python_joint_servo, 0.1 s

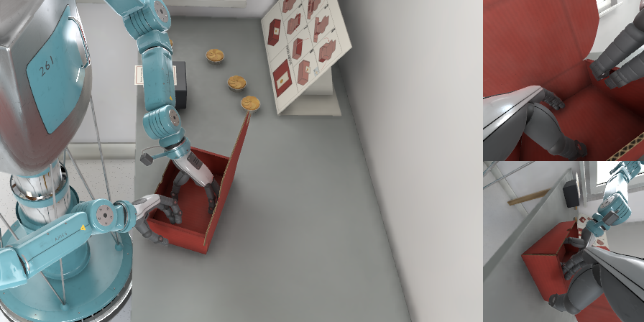R joints 35 52 -82 111 -3 -24 4, 394 -143 854, 62 -4 -78, 12 99 4, 42, tips 14 20 124, 21 77 125, 4 77 125. L joints 37 17 -81 84 1 -51 86, 422 -20 797, 0 -27 -96, -100 9 -2, 81, tips 19 -2 125, 21 -95 126, 7 -101 123. Torso joints 406. Base. Camera 567 -756 1956, -4 61 -79, 97 20 11
right.servo_j([0.611, 0.916, -1.423, 1.941, -0.050, -0.413, 0.065])
right.gripper.move(0.042)
right.move_thumb(0.014, 0.020, 0.124)
right.move_index(0.021, 0.077, 0.125)
right.move_middle(0.004, 0.077, 0.125)
left.servo_j([0.654, 0.293, -1.408, 1.473, 0.021, -0.897, 1.497])
left.gripper.move(0.081)
left.move_thumb(0.019, -0.002, 0.125)
left.move_index(0.021, -0.095, 0.126)
left.move_middle(0.007, -0.101, 0.123)
torso.move(0.406)
base.move(0.000, 0.000, 0.000)

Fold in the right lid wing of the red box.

right.servo_j([0.572, 0.978, -1.351, 2.001, 0.009, -0.383, 0.171])
right.gripper.move(0.051)
right.move_thumb(0.014, 0.014, 0.124)
right.move_index(0.021, 0.080, 0.125)
right.move_middle(0.004, 0.080, 0.125)
left.servo_j([0.643, 0.285, -1.417, 1.428, 0.032, -0.879, 1.496])
left.gripper.move(0.083)
left.move_thumb(0.015, 0.001, 0.125)
left.move_middle(0.004, -0.097, 0.125)
base.move(0.000, 0.000, -0.001)
